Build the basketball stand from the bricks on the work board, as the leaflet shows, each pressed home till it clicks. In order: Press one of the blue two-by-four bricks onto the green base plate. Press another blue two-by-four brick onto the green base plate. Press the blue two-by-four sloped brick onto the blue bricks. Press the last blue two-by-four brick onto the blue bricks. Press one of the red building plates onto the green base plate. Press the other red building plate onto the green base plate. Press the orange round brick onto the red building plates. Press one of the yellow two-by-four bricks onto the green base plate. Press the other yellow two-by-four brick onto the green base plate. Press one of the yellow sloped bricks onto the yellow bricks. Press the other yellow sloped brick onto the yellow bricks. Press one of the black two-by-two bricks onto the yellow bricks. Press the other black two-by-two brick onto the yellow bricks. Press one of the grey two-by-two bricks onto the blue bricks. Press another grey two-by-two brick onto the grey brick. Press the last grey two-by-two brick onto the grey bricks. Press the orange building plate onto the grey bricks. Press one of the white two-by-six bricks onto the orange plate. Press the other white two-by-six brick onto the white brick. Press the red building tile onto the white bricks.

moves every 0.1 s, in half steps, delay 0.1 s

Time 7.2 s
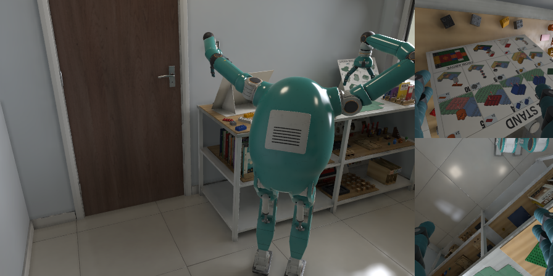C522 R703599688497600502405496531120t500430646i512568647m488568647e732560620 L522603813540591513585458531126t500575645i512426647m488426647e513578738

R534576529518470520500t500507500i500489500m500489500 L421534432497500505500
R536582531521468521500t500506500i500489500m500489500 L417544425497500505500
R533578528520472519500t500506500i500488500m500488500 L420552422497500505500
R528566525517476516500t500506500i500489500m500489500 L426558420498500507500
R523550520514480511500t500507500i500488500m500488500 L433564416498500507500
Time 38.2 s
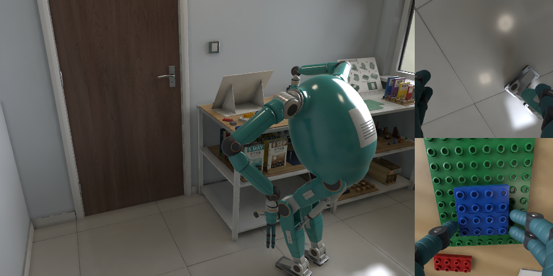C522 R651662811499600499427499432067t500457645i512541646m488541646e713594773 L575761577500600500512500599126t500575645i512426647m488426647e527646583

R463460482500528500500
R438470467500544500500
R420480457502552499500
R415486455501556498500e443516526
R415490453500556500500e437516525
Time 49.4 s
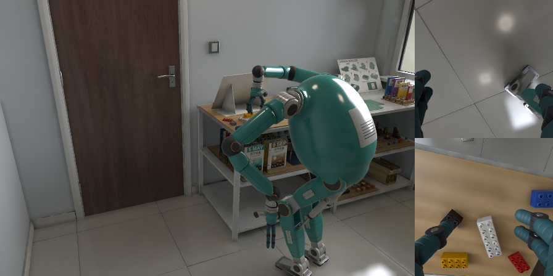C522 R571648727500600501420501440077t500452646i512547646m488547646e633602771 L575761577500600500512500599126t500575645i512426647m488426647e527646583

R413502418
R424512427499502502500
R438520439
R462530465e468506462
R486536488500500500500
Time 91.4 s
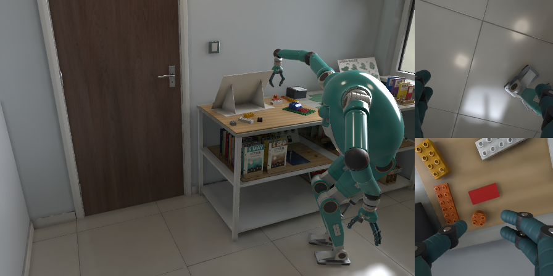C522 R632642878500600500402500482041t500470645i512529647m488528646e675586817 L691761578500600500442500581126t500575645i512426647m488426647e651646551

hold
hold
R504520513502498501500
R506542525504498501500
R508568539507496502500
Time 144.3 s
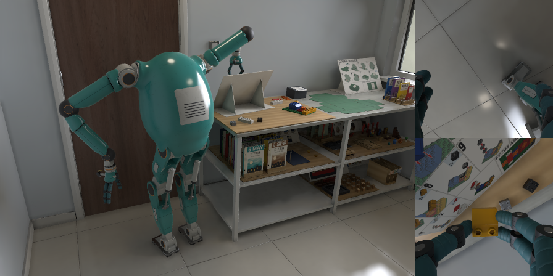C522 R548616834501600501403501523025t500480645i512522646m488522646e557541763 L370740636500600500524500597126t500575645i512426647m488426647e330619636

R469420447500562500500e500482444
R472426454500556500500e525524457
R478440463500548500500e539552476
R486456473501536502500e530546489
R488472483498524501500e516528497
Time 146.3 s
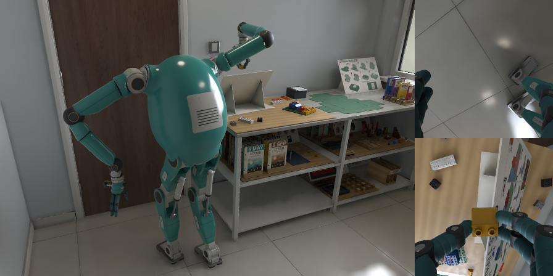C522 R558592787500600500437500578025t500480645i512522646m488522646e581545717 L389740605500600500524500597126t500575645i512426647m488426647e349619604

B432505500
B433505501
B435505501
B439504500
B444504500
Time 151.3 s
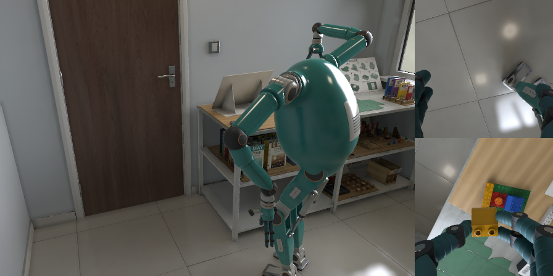C522 R669592778500600500416500555025t500480645i512522646m488522646e713545720 L565740553500600500492500600126t500575645i512426647m488426647e526619541

hold
hold
hold
hold
R500510500500508500500
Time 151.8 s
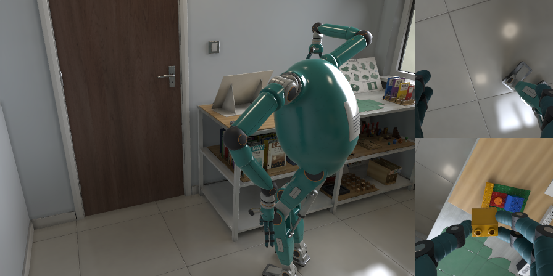C522 R669592779500600500416500555025t500480645i512522646m488522646e713545720 L565740554500600500492500600126t500575645i512426647m488426647e526619541

R501524502500520500500e504508501
R501538504502532499500e507516502
R499552504502544501500e507516502
R499562504502552501500e507514502
R501568504502558501500e502508501
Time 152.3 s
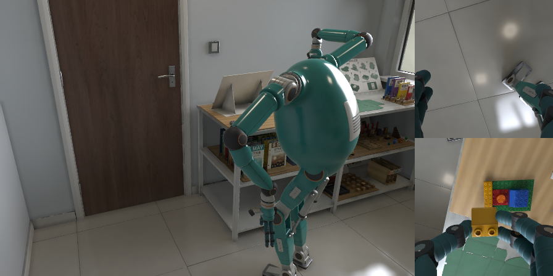C522 R669602779499600501435499576025t500480645i512522646m488522646e714547720 L565740554500600500492500600126t500575645i512426647m488426647e526619541

R501570504501560502500e499500502
R502572506501560502500
R502570506502560501500
R501572504502560501500
R501570504501560502500
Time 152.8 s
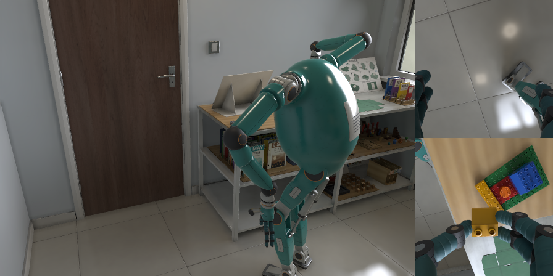C522 R669622781499600501487499599025t500480645i512522646m488522646e713547722 L565740554500600500492500600126t500575645i512426647m488426647e526619541

R501570504501558502500
R502570506502560501500e490504524
R499570504501560504500
R499570504501560504500
R501568504501558502500
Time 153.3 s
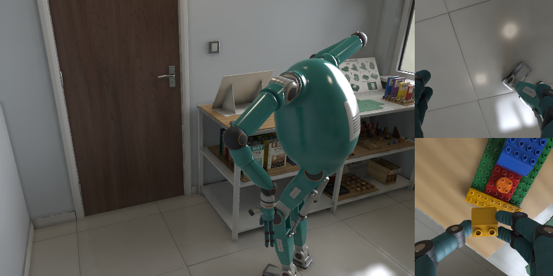C522 R669641783497600502542500591025t500480645i512522646m488522646e710547728 L565740554500600500492500600126t500575645i512426647m488426647e526619541

R501562504501552502500
R501552504501542502500t500526488i500476490m500477491
R501540502500526500500
R500530500502510499500
R499518498
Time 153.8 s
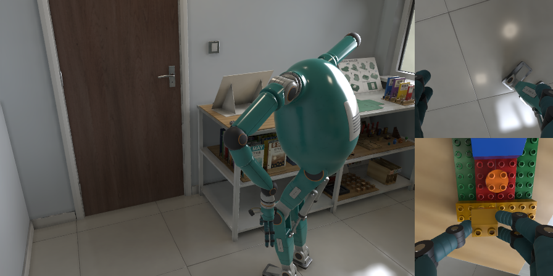C522 R669656784497600503573500568025t500479645i512522646m488522646e705549737 L565740554500600500492500600126t500575645i512426647m488426647e526619541

R499506498500500500500
hold
hold
R503508503502500499500
R506516505504500501500
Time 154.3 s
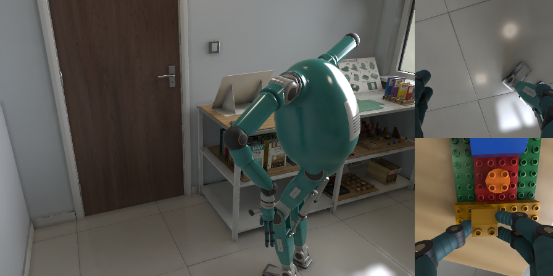C522 R670657784497600503573500568025t500479645i512522646m488522646e704549738 L565740554500600500492500600126t500575645i512426647m488426647e526619541

R503516503
R500510500
R500504500
hold
hold
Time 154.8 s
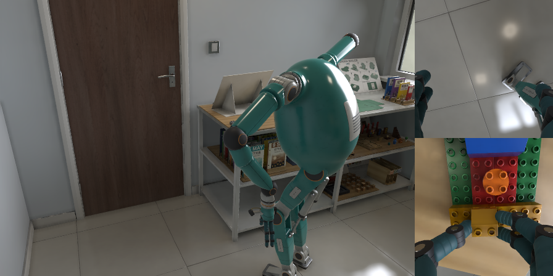C522 R670660784497600505573499568025t500479645i512522646m488521646e703550739 L565740553500600500492500600126t500575645i512426647m488426647e526619541

hold
R502500499502498501500
hold
hold
R500502500
R500504500
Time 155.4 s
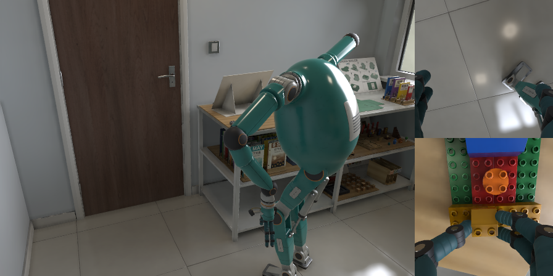C522 R670660784496600506573498569025t500479645i512522646m488521646e704549739 L565740554500600500492500600126t500575645i512426647m488426647e526619541

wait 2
Rt500514496i500488496m500488497
R500500500t500501500i500499500m500499500
Rt500499500i500501500m500501500
Rt500498500i500503500m500503500
Rt500497500i500503500m500503500
Rt500495500i500505500m500505500
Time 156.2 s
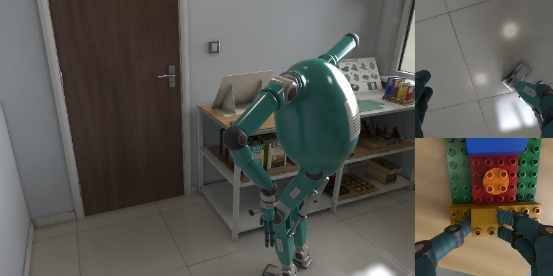C522 R670660784496600506573498569030t500477645i512524646m488524646e704549739 L565740554500600500492500600126t500575645i512426647m488426647e526619541

Rt500495500i500503500
hold
Rt500498500
hold
hold
R500498500e505506496
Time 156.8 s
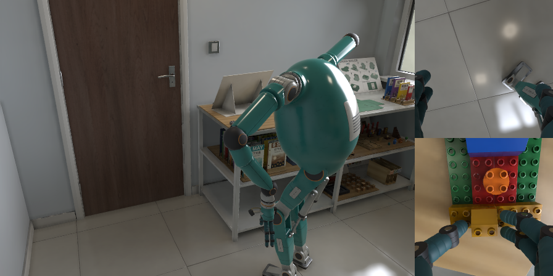C522 R670660784496600506573498569040t500471646i512528646m488528646e704549739 L565740554500600500492500600126t500575645i512426647m488426647e526619541

R500492500
R500484500
R500478500
R500472500
R500476500
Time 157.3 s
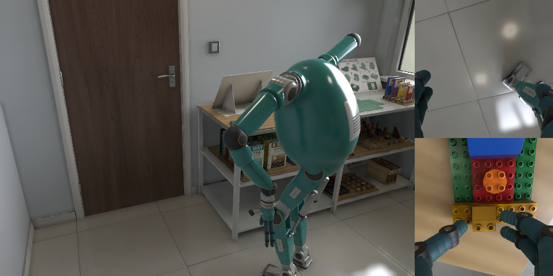C522 R670656784496600506573498569040t500471646i512528646m488528646e705549737 L565740554500600500492500600126t500575645i512426647m488426647e526619541

hold
hold
hold
R509498510498502499500
R518496518495502497500
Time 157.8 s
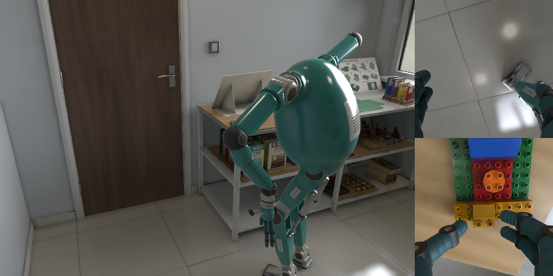C522 R670654784496600506573499569040t500471646i512528646m488528646e706548735 L565740554500600500492500600126t500575645i512426647m488426647e526619541

R520498519493502498500
R520498519493500498500
R515498516495500497500
R512500511
R506508505
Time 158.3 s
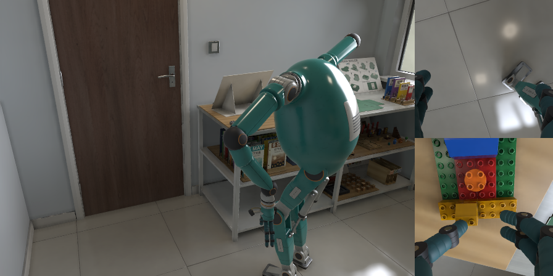C522 R675653789498600501573501568040t500471646i512528646m488529646e705550737 L565740554500600500492500600126t500575645i512426647m488426647e526619541

R502516501
R499518502
R497516503
R497514503
R495518506t500498501
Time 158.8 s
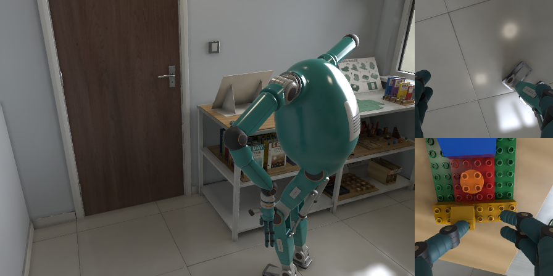C522 R676656790498600500573501568038t500473645i512528646m488529646e704551739 L565740553500600500492500600126t500575645i512426647m488426647e526619541

R495520506t500497501
R495520506t500496501
Rt500496502
R497520505t500495503
R501520502t500494503
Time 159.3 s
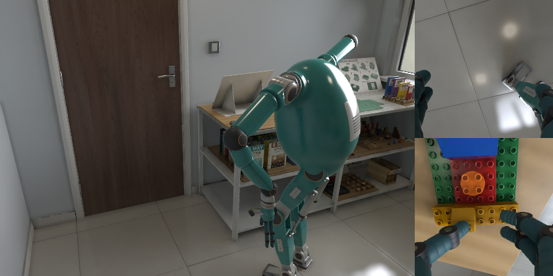C522 R675657790498600499573502568038t500473643i512528646m488529646e703551741 L565740553500600500492500600126t500575645i512426647m488426647e526619541

R504518499
R504510499t500493504
R502500499t500492504
R502490499
R501482498t500493502
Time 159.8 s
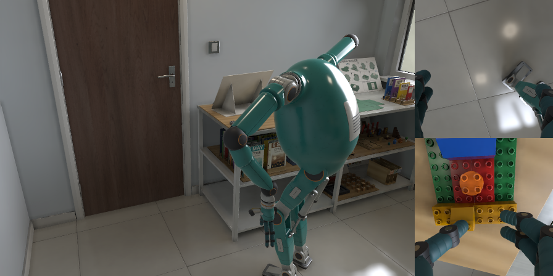C522 R675656790498600500573502568041t500470646i512528646m488529646e703551740 L565740553500600500492500600126t500575645i512426647m488426647e526619541

R501474498e512498486
R500472500t500501499
R501482502t500504498
Rt500504498
Rt500503499
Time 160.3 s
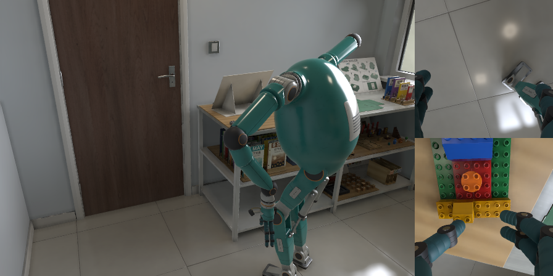C522 R676651790498600501573501568043t500468646i512528646m488529646e706550737 L565740554500600500492500600126t500575645i512426647m488426647e526619541

hold
Ri500501501
Rt500494502i500507502m500507502
Rt500479504i500520504m500520504
Rt500466502i500535502m500535502
Rt500464498i500536498m500535498
Rt500475496i500525496m500525496
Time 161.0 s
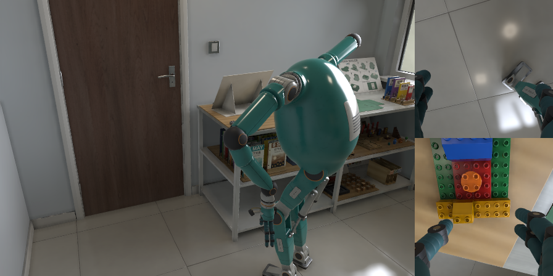C522 R676651790498600501573501568094t500444650i512555651m488555651e706550737 L565740554500600500492500600126t500575645i512426647m488426647e526619541

Ri500513497m500513497
Rt500495498
hold
R498500501500502500500t500504500i500496500m500496500
R498500507500510500500t500512500i500488500m500488500
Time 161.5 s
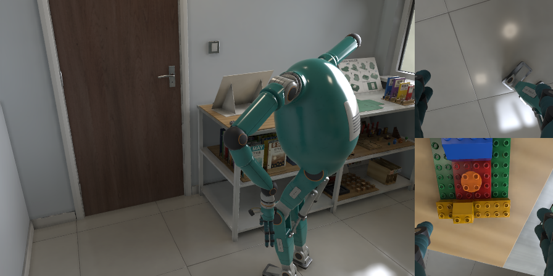C522 R676651790498600501574501568126t500426646i512574647m488574647e706550737 L565740554500600500492500600126t500575645i512426647m488426647e526619541

R497500518499518498500t500512500i500489500
R493498531499532498500t500510499i500490499m500490499
R489498541500544500500t500507499i500490499m500490499
R487498548500552500500t500505500i500489500m500489500
R486498552500556500500t500505500i500488500m500488500
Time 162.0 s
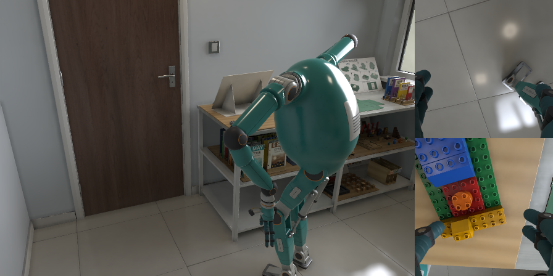C522 R674651797499600500590501544097t500442645i512556646m488556646e703551741 L565740554500600500492500600126t500575645i512426647m488426647e526619541

R486498557499558498500t500506500i500488497m500488497
R487498554501558498500t500508500i500488493m500488493
R487498554502560499500t500508500i500487486m500487486
R487498554502560499500t500509498i500488487m500488487
R486498557501558498500t500509494i500496493m500496493
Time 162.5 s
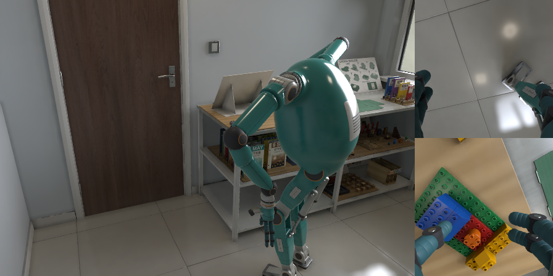C522 R670650812499600500599501490066t500452645i512535636m488535636e695556751 L565740554500600500492500600126t500575645i512426647m488426647e526619541

R488498556501558498500t500509491i500497497m500497497
R487500554502560499500t500511487
R487500554502560499500t500510495i500499499m500499499
R487504554501558498500t500508499i500493497m500493497
R487506554501558498500t500498501i500499500m500499500
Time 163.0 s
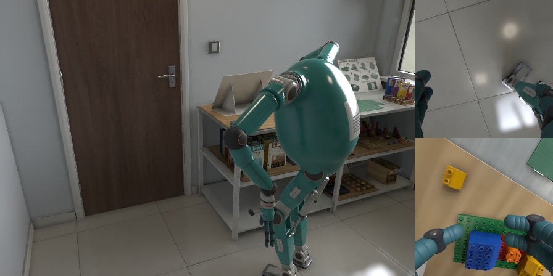C522 R667649828500600500578500438045t500468634i512530631m488530631e685563760 L565740554500600500492500600126t500575645i512426647m488426647e526619541

R487512546502554499500t500499495
R490518536502544499500t500500495
R496526520500528500500t500503498i500497499m500497499
R500528506500512500500t500508498i500492497m500492497
R501518502t500500499i500501500m500501500
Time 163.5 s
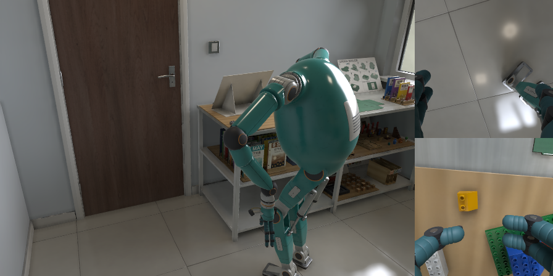C522 R665654837500600500549500413040t500470630i512527630m488527630e674573767 L565740554500600500492500600126t500575645i512426647m488426647e526619541

hold
R500500500
hold
hold
B504495500
B509489500
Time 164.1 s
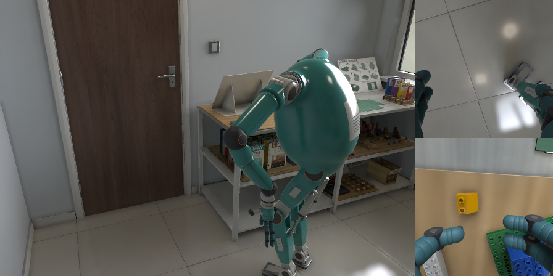C522 R665656837500600500548500412042t500469629i512529630m488529630e673574767 L565740554500600500492500600126t500575645i512426647m488426647e526619541

B511485500
R499506504 B509487499
hold
hold
hold
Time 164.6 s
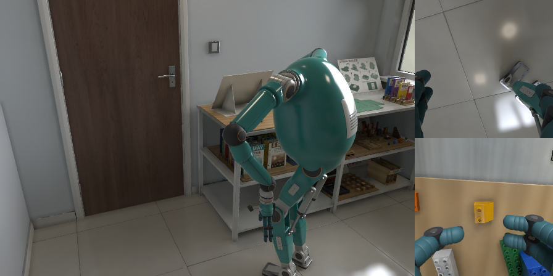C522 R665656845500600500548500412042t500469629i512529630m488529630e674574774 L565739561500600500493500600126t500575645i512426647m488426647e526619548

hold
hold
hold
hold
R502510501500502500500
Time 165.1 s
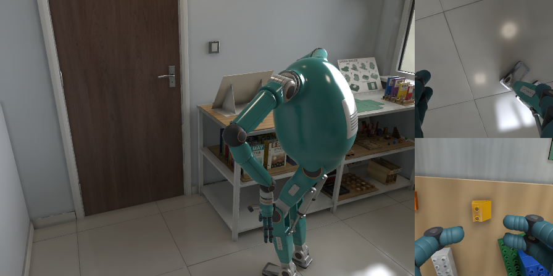C522 R665656844500600500548500412042t500469629i512529630m488529630e674574774 L565740560500600500493500600126t500575645i512426647m488426647e526619548

R506524507500504500500
R504528505
R501522502
R500512500
hold
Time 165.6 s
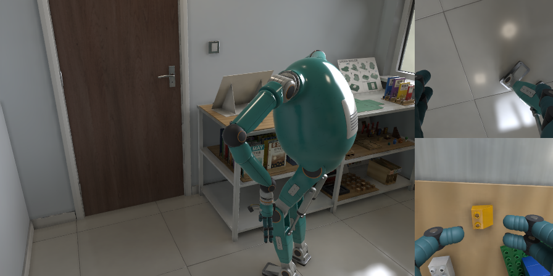C522 R666660845500600500547500412042t500469629i512529630m488529630e672578775 L565740560500600500493500600126t500575645i512426647m488426647e526619548

hold
R501516502
R501534502
R500542500
R499538498
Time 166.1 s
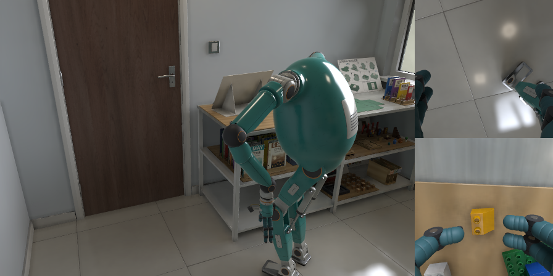C522 R666665845500600500547500412042t500469629i512529630m488529630e670581775 L565740560500600500493500600126t500575645i512426647m488426647e526619548

R502528499
R500520500
R500510500
hold
Rt500500501
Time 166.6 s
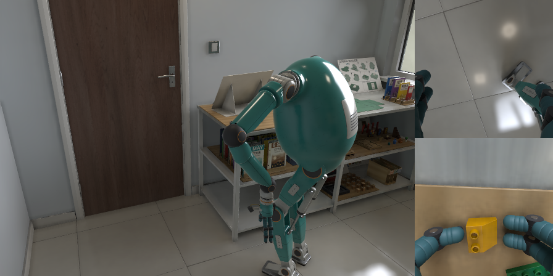C522 R666671845500600500547500412042t500469629i512529630m488529630e669586776 L565740560500600500493500600126t500575645i512426647m488426647e526619548

hold
Rt500505501i500496500m500496500
R500502500i500495500m500495500
Rt500505500i500495500m500495500
Rt500503500i500495500m500495500
Ri500495500m500495500
Rt500502500i500495500m500495500
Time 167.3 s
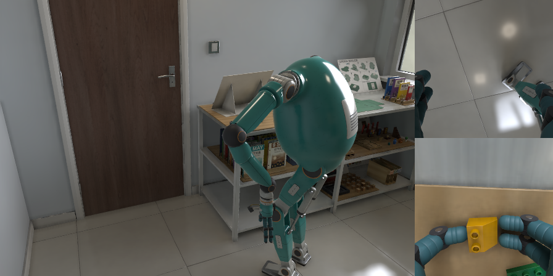C522 R666671845500600500547500412032t500475629i512523630m488523630e669586776 L565740560500600500493500600126t500575645i512426647m488426647e526619548

Rt500498500i500498500m500498500
Rt500500499
Rt500502499i500499499m500499499
hold
Rt500504499i500497499m500498499
hold
R500500500t500503500
R501490502m500497500
